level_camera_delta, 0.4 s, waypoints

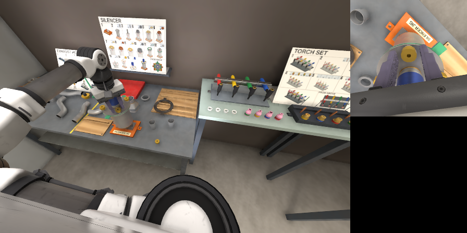R -269 391 398, 0 100 -1, -73 -1 -68, 35. Base. Head 11 49. Camera 610, 0 75 66, 100 0 0

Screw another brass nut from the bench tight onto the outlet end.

R497510504500451500465 B500500500 E500500
